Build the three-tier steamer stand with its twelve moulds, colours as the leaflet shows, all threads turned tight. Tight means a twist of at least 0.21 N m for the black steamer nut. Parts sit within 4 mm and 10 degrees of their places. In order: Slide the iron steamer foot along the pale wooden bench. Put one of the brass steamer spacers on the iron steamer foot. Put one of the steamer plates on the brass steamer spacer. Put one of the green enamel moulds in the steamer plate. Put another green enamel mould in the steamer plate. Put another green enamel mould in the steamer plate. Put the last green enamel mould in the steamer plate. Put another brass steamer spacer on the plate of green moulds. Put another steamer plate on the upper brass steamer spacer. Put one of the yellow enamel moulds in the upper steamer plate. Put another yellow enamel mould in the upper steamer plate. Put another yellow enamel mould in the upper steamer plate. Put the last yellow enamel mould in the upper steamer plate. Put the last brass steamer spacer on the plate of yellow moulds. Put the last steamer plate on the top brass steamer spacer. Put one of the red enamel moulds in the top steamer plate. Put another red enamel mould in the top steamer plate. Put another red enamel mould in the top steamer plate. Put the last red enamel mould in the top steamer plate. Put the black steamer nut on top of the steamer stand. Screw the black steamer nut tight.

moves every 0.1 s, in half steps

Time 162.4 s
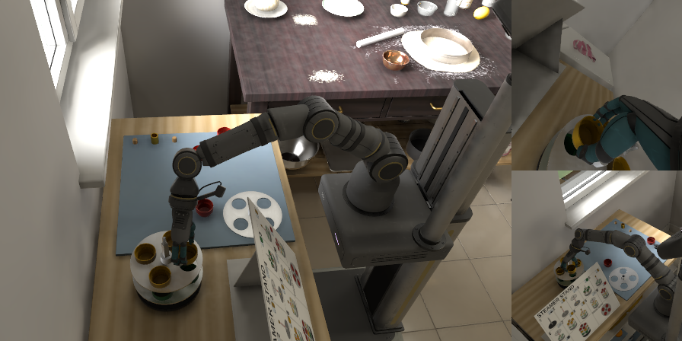C546 R480734402509600499476501403045t513509604i517567605m503567605e552671455

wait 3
R500498504
hold
hold
R504512504
R504522504498500502500
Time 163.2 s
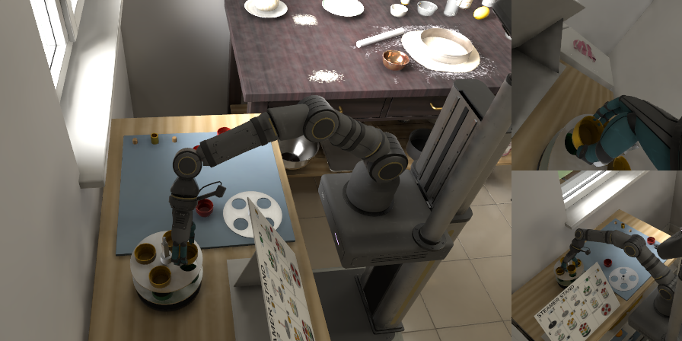C546 R480734403509600498476501403045t513509604i517567605m503567605e552671455

R504532504
R502532504e498502496
R502532502
R500532502
R500528502
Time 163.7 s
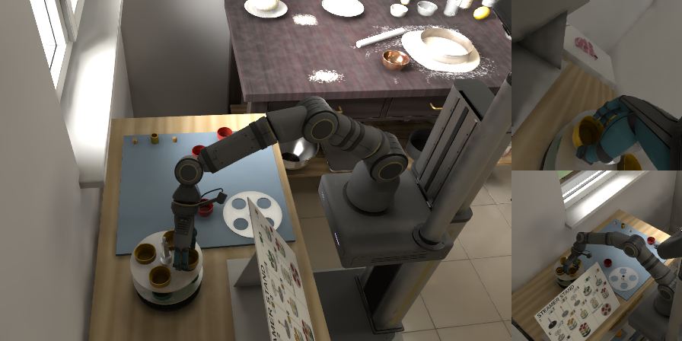C546 R481741403508600498476500403045t513509604i517567605m503567605e551671455

R500524504
hold
R500508502
hold
hold
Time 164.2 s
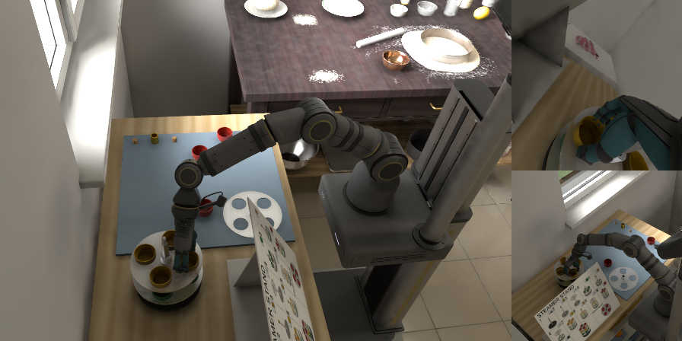C546 R481744403508600498476500403045t513509604i517567605m503567605e551672455

hold
R500500502t500511499i500493499m500496499
Rt500504500i500498500m500499500
R500498502t500499500i500501500m500501500
R500490502t500499500i500501500m500501500
R500470502t500498500i500502500m500502500
R500444502500502500500t500498500i500502500m500503500
R500410502496510500500t500495500i500506500m500506500
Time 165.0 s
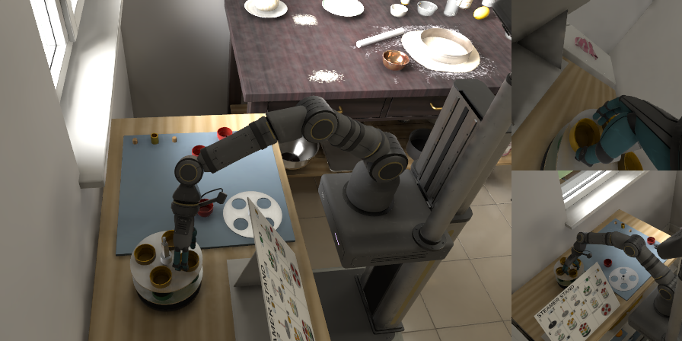C546 R481739403508600498476500403051t513506604i518570605m503570605e551671455

R498382506494522500500t500495500i500507500m500507500
R494370526490532500500
R486374554488542500500i500503500m501503500
R479404588486548500500
R473436614484552500500
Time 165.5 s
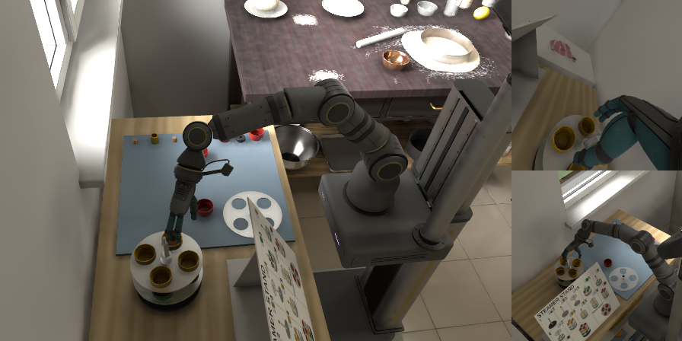C546 R479718411506599489454493411062t513502604i518576605m504576605e559661458

R469468628484552500500
R469486632484552500500
R469496630484552500500
R471498624484554500500
R471500620484554500500
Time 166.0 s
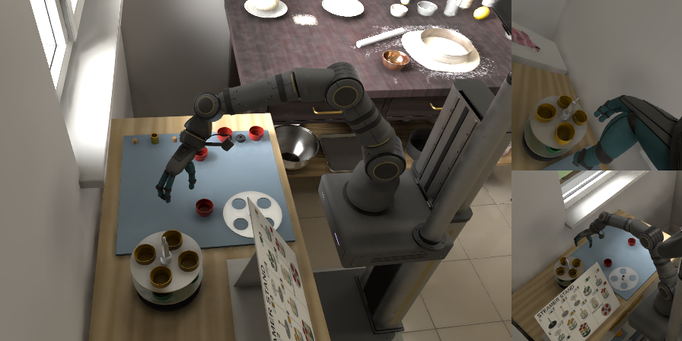C546 R473715435500597477427484434062t513502604i518577605m504576605e565656467

R473500616484554500500
R473500614484554500500
R475500612484554500500
R475500608484554502500
R475500606484554502500
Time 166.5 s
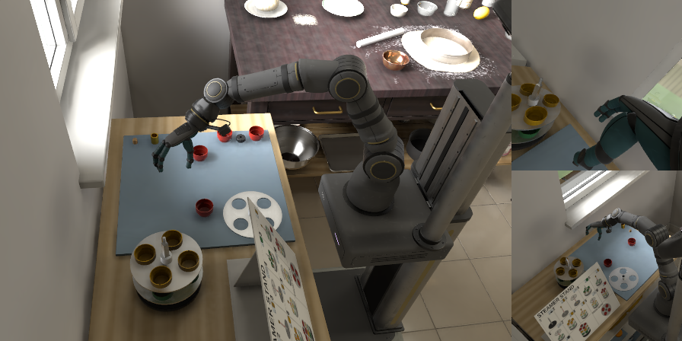C546 R468715456490594469409479465062t513502604i518577605m504576605e569654472

R475500606484554502500
R477500604484554500500
R477500604484552500500
R477500602484552500500
R477500602486554500500
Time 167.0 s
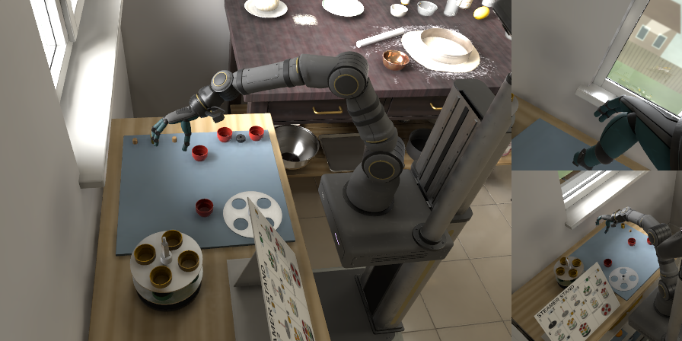C546 R463715475478591464403477501062t513502604i518577605m504576605e570653475

R477500600486554500500
R477500600486554500500
R475500602484554502500
R475500604484554502500
R475500604484554502500
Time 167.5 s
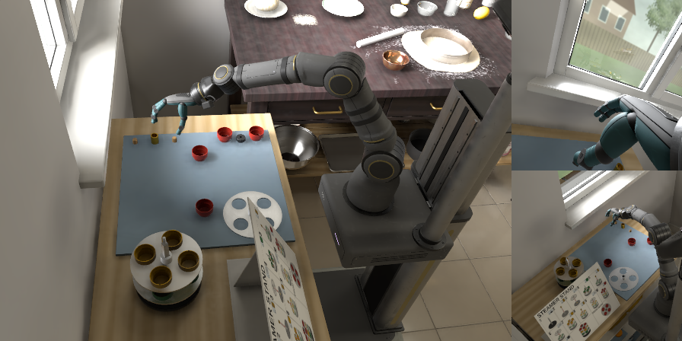C546 R458715494465587465410478537062t513502604i518577605m504576605e568655477

R475500604486554500500
R475500604486554500500
R475500606486554502500
R473500608484554502500
R473504612484554502500
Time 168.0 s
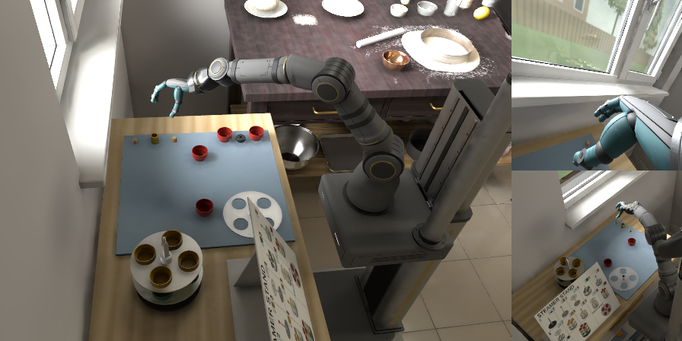C546 R454715513454584470426483565062t513502604i518577605m504576605e562659477

R471512612484554502500
R473532608486554500500
R475556600486554500500
R481590576486554500500
R486618552486554502500
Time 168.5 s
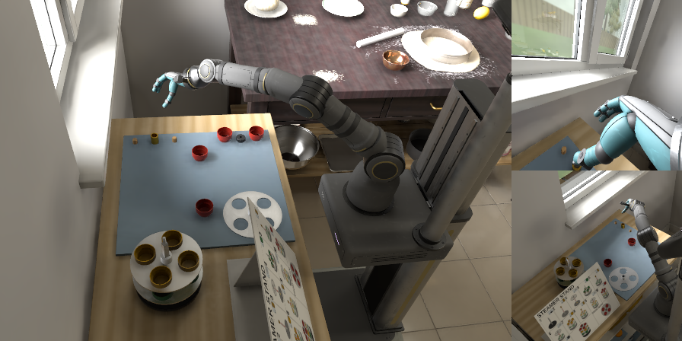C546 R448724534445581480456492589062t513502604i518577605m504576605e551672477

R492636528486550502500
R496640512488546502500
R498630502490538502500
R498616498492532502500
R496598498
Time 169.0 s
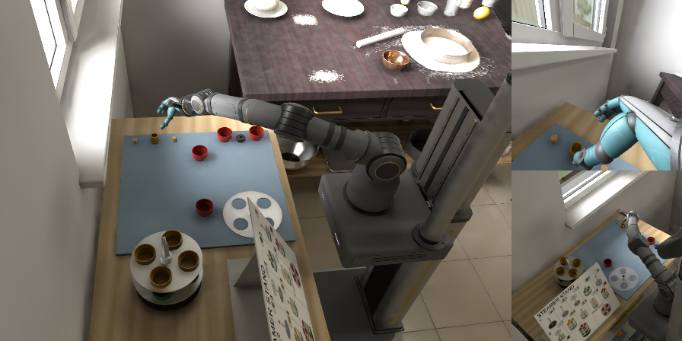C546 R447747537440579489480499598062t513502604i518577605m504576605e542688471

R494578500
R494552500
R498528500500502500500
hold
hold
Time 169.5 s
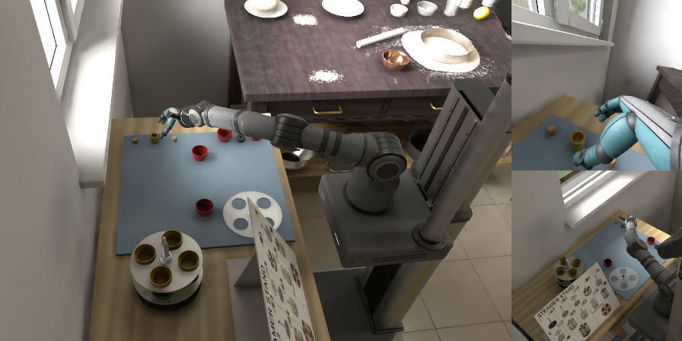C546 R446757537439579491485500599062t513502604i518577605m504576605e540696470

hold
hold
R492512500t500506500i500494500m500494500
R482524498t500512500i500489500m500489500
R474534498t500505500i500498500m500499500
R470538496i500499500m500499500
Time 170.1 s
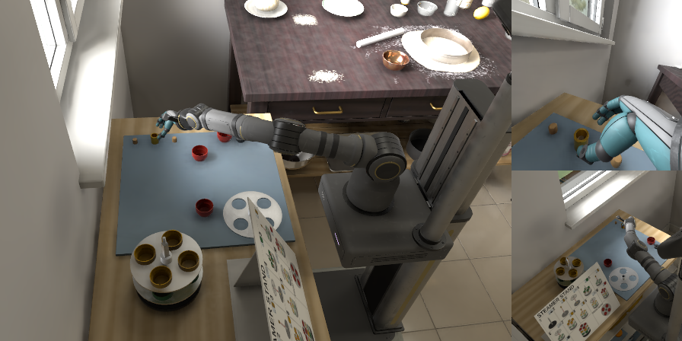C546 R444760537439579491485500599049t513509604i518570605m504570605e540700471

R472536496t500503500i500496500m500496500
R478532496i500496500m500497500
R486524496t500509500i500494500m500497500
Rt500503500i500498500m500498500
Rt500504500i500496500m500497500
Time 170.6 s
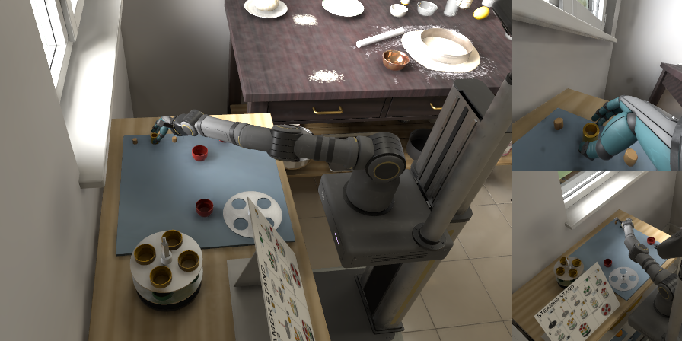C546 R440765536439579491485500599039t513515604i518565605m504567605e539709475

Rt500499500i500500499m500498500
Ri500501500
Rt500498500
Ri500501500
hold
hold
R500498498
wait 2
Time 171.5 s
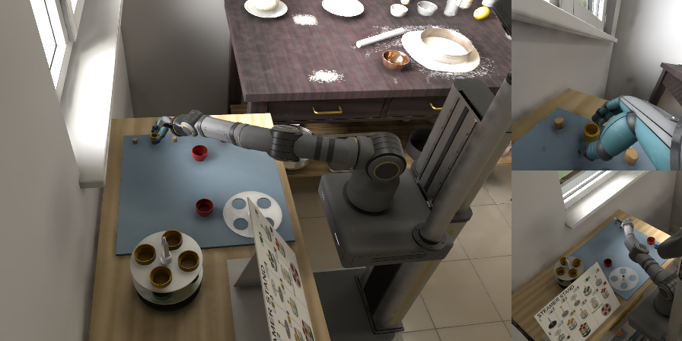C546 R440765536439579491485500599039t513513604i518565605m504565605e539710475

hold
R500500500
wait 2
Rt500506500i500495500m500494500
R500502500t500511500i500489500m500489500
Rt500512500i500489500m500488500
R500504500t500510500i500490500m500495500
Rt500499500i500498500m500500499
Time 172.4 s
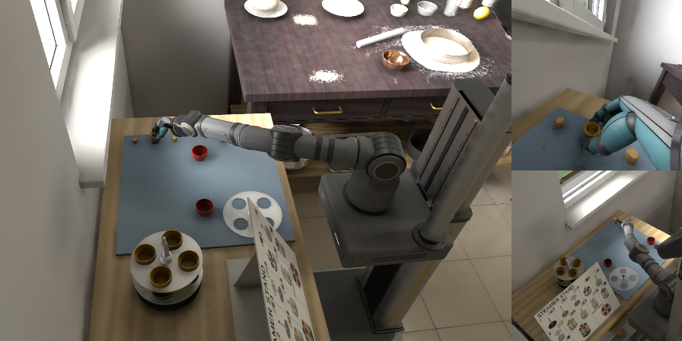C546 R440766536439579491485499599022t513522605i518556605m504556606e539710475

R500504500t500505498i500498499m500498498
Rt501510497i500495498m500495498
R500496500m500496499
R500472500
R502442496t500509498
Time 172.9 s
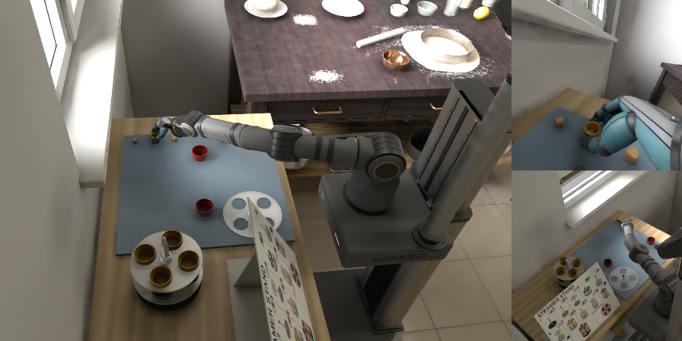C546 R440766536439579491485500599021t513522604i518555605m504556605e539710475

R502406484500494500500i499495499m500496499
R508382466500488500500e506404454
R512370446500480498500t500510497e516384450
R516370428500472498500t501512497i500493498m500495499
R517370416502464498500t501513497
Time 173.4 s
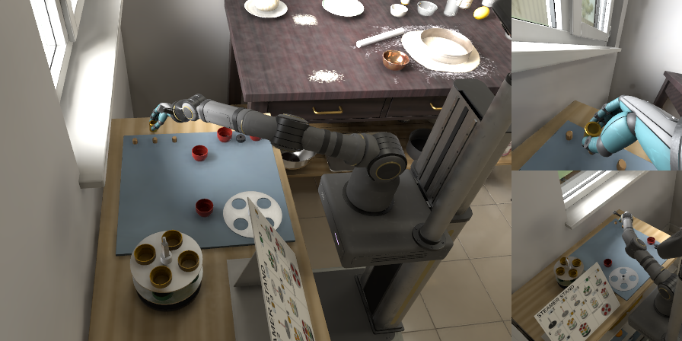C546 R441745529440579487477499597020t513523604i518555605m503556605e541692467

R517374408502458498500m500494498
R519378402502452498500i499493498
R519382398500450498500
R521394390500446498500
R523408382502446498500
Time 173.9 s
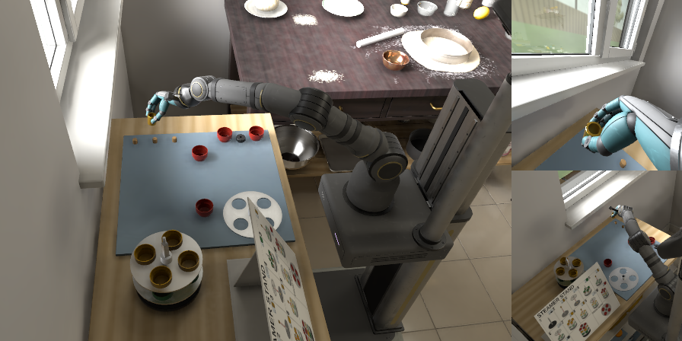C546 R445723510447580471450499587020t513523604i518555605m503556605e551670464

R523430374502444498500
R525450368502444498500
R525470366500444498500
R525484364500444498500
R525492362500444498500
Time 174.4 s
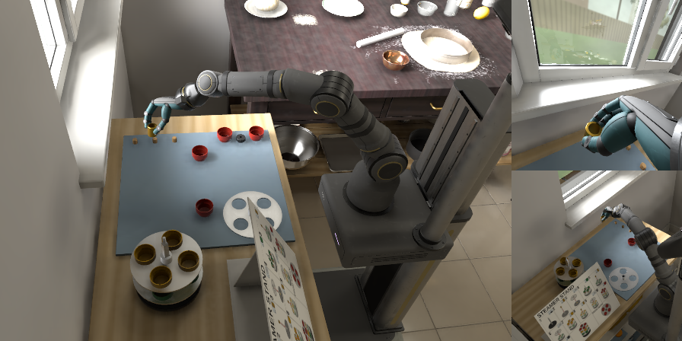C546 R449714488460581457425498566020t513523604i517555605m503556605e561659464

R525498360502442498500e520484492
R525498358502442498500
R525500356500444498500
R527500354500444498500
R527500352500446498500
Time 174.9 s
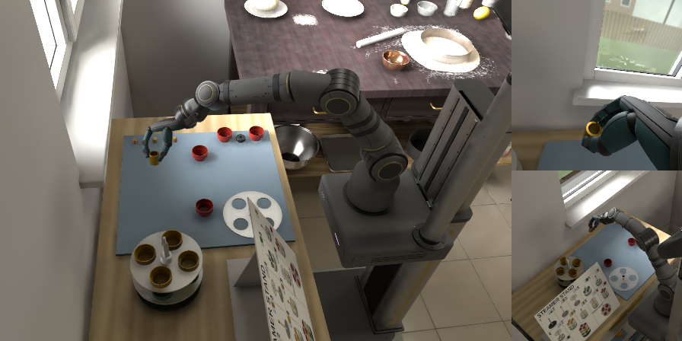C546 R455713458481582445405499531020t513523604i517555605m503556605e564657462

R529498348500448498500
R529498348500450498500
R527498352500454500500t500512496
R525500358500460500500
R523500372500466500500
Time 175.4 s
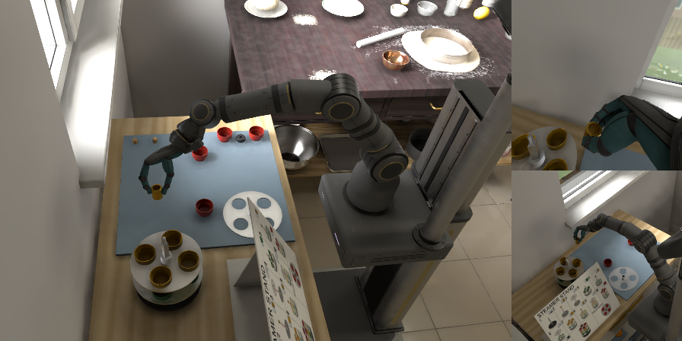C546 R461713429500582443400500500020t513523604i517555605m503556605e563658458

R521500388500474500500
R519500406500480500500
R516502428500486500500
R510502452
hold
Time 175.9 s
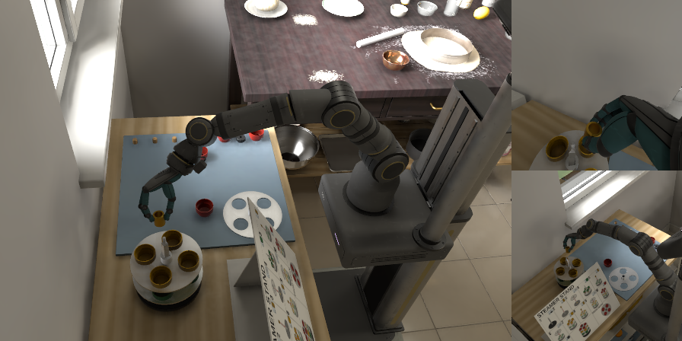C546 R464714411508582444401500486020t513523604i517555605m503556605e562659454

hold
hold
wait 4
R500498504
hold
hold
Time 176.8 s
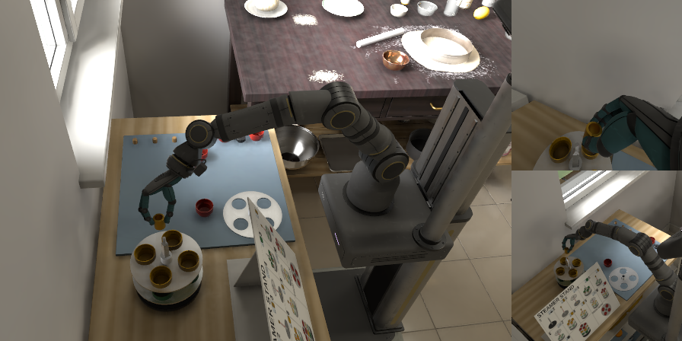C546 R465714410508582444401500486020t513523604i517555605m503556605e562660453

R506500490506498502500
R514502480510498506500
R518504472514498508500
R518506474512500510500
R514510480510500506500
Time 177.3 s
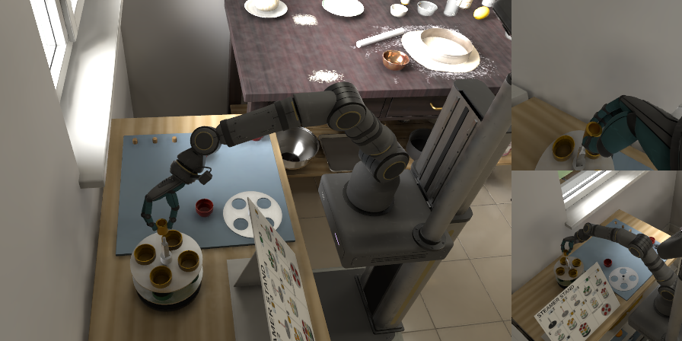C546 R467715406505586449401497485020t513523604i517555605m503556605e564658452

R508516488
R504520494
R502524498
R500526500t499512497m501494498
R500528502
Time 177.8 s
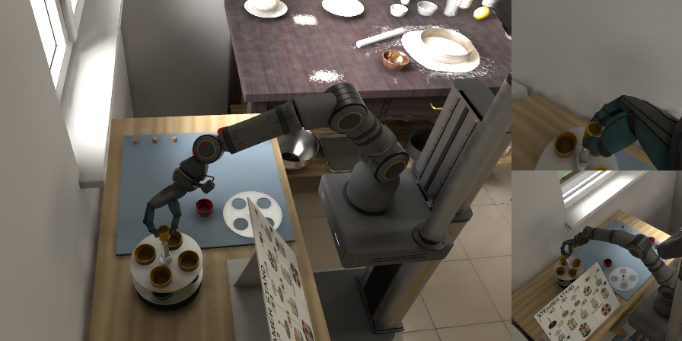C546 R468719405505587451401497485020t512523604i517555605m503556605e565658451

R500528502e494506494
R500528502
R500528502
R500530502
R500536502
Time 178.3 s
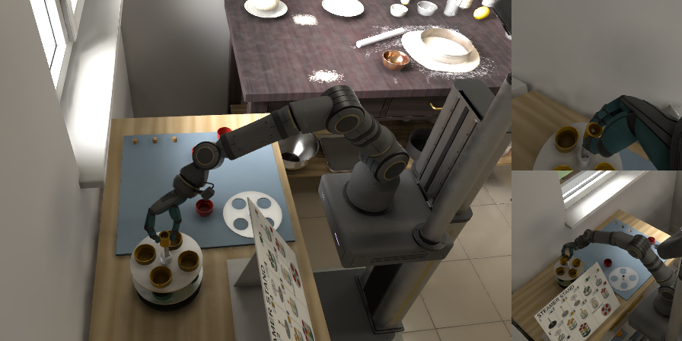C546 R468724405505587451401497485020t511523604i517555605m504556605e563660450

R500544502
R500550502
R500550502t502512497
R500542502
R500534502
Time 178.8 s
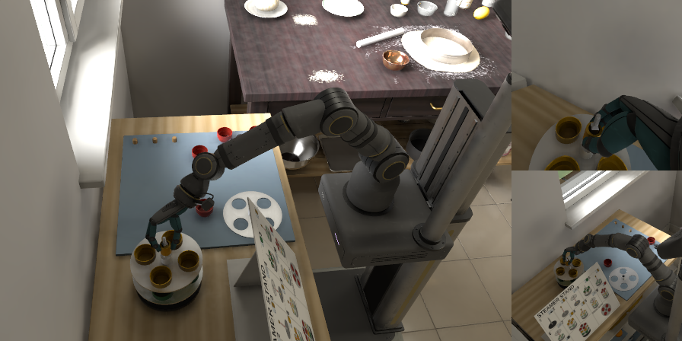C546 R468734405505587451401497485020t512523604i517555605m504556605e560662451

R500522502
R500516502
hold
hold
hold
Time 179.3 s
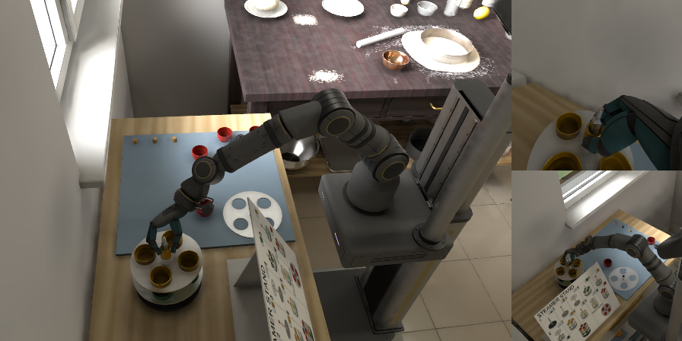C546 R468736405505587451401497485020t512523604i517555605m504555605e559663451

hold
R500500502t501509498i500495499m500496499
Rt500503499i500498499m500498499
Rt500499500i500501500m500501500
R500492504t500499500i500501500m500501500
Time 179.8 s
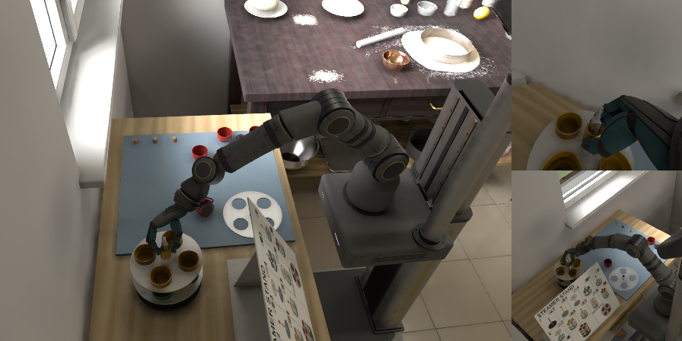C546 R468737405505587451401497485022t512521604i518556605m504557606e559663451

R500476514t500498500i500502500m500502500
R494458530t500498500i500502500m500503500
R480446558500494500500t500494500i500506500m500506500
R467444586498486498500t500492500i500510500m500509500
R461464612498474498500i500507500m500507500
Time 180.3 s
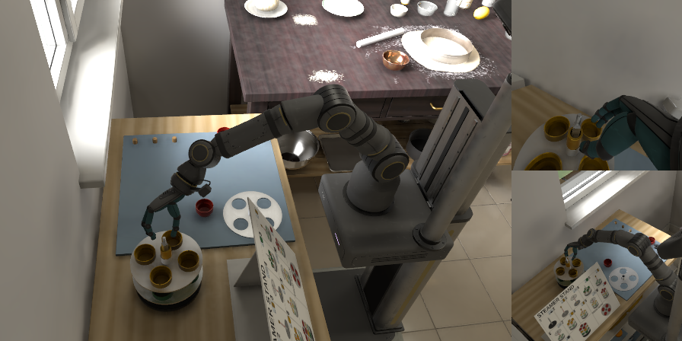C546 R465729413507587451402497481037t512515604i518564605m504564606e560662454

R469488628496464496500
R501512628496456494500
R537528618496452494500
R569536602496448494500
R589540585494448494500
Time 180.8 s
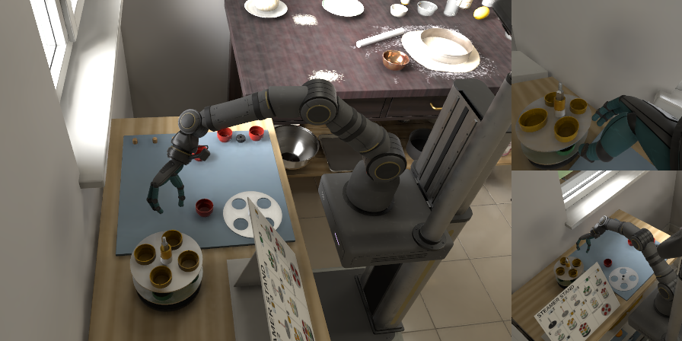C546 R469732436523585453411499454042t512512604i518566605m504567606e553667466

R596542575494446494500
R598544567494446492500e498508534
R598544567496446492500
R600544567496446492500
R604546569496446492500
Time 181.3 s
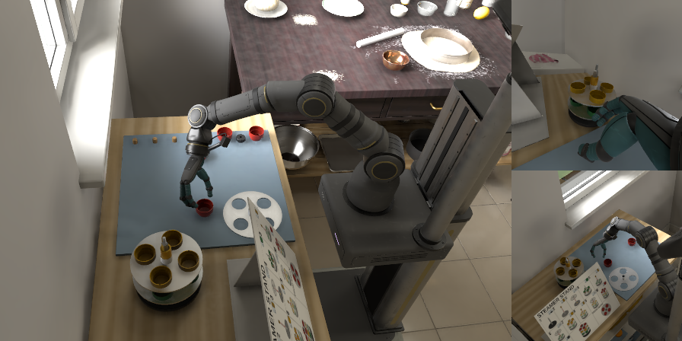C546 R488740449541583462432500427042t512512604i518566605m504567606e553668473

R608546571496446492500
R610548571496450494500
R606550567498456494500
R596552559498464494500
R582552547498472496500
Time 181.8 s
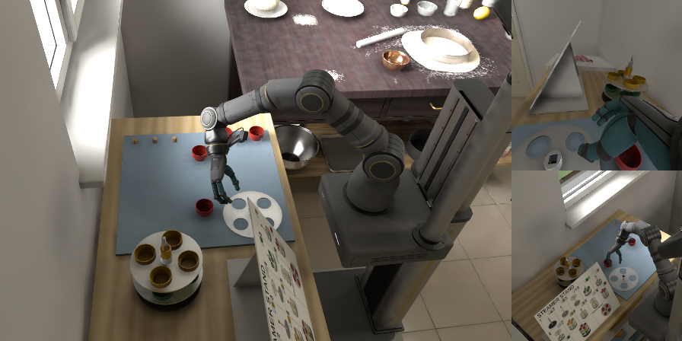C546 R508749462554580474456500410042t512512604i518566605m504567606e553669479

R562552534
R542550520500490498500
R524538510
hold
hold
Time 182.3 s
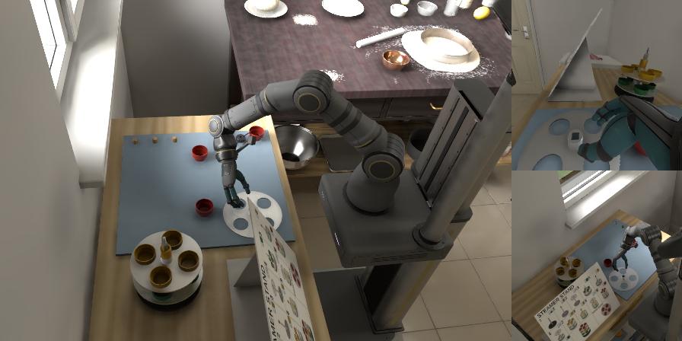C546 R515757466556580477462500408042t512512604i518566605m504567606e553671481

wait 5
R500500498
hold
hold
hold
hold
R508510496
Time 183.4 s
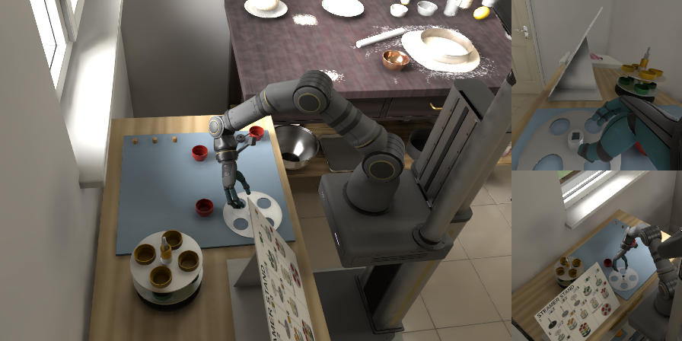C546 R515757465556580477462500408042t512512604i518566605m504567606e553671481

R518522494
R528532490
R532536490
R532536490
R528532490
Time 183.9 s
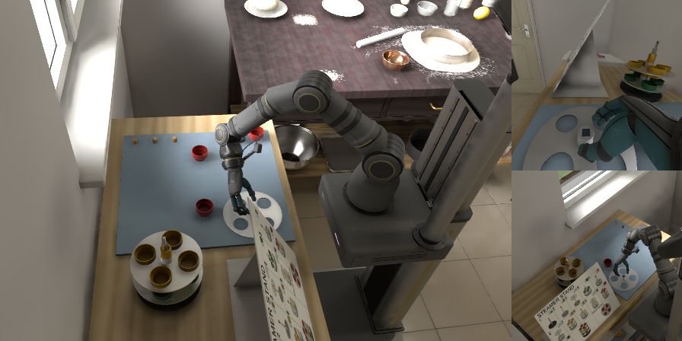C546 R520763464556580477462500408042t512512604i518566605m504567606e552671481

hold
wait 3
R500500500
hold
Rt500503500i500497500m500496499
R500502500t500509500i500492500m500491499
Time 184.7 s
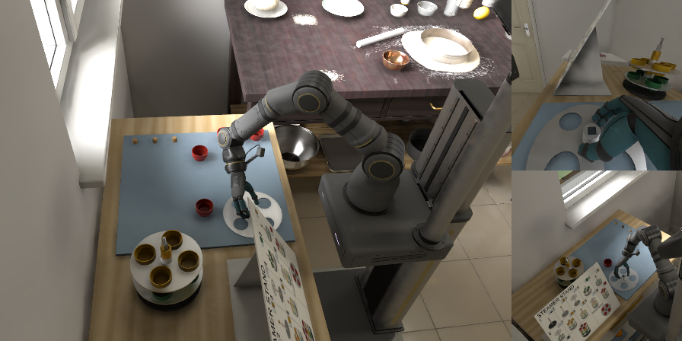C546 R522765463556580477462500408041t512513604i518565605m504566606e552671481

Rt500512500i500488500m500488500
R500504500t500511500i500489500m500489500
Rt501502500i500499500m500499500
R500504502t501505499i500497499m500500499
Rt501511496i499495497m500499498
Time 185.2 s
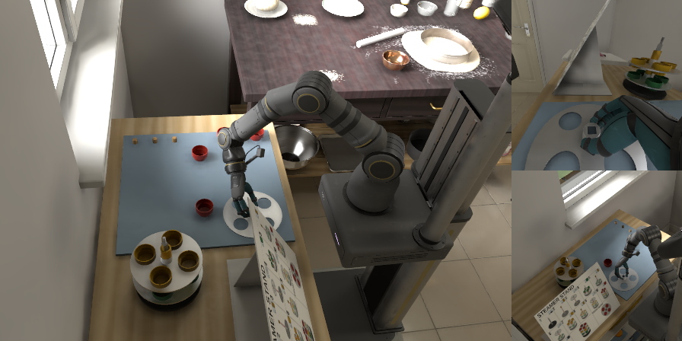C546 R522766463556580477462500408024t513521605i518557605m503558605e552672481

Rt501512497i499493498m500497499
R500496500t500513497i499491498m500494499
R498472500
R496446496i500490498e520470484
R482414484500508500500i500491498
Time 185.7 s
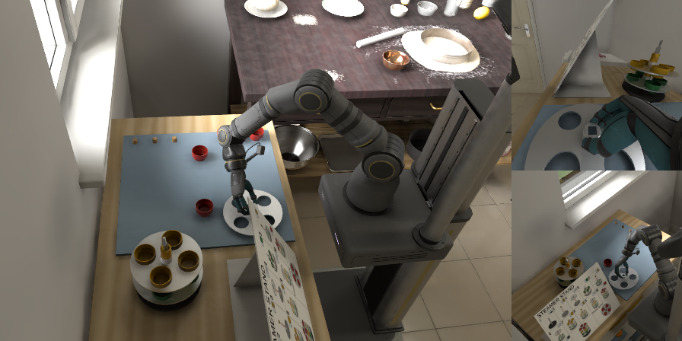C546 R521762463556580477462501408022t512522604i518556605m503557605e553670480

R466396470500516500500
R448392454500528500500
R436400444502540500500
R432412438500548500500
R432422438500552500500
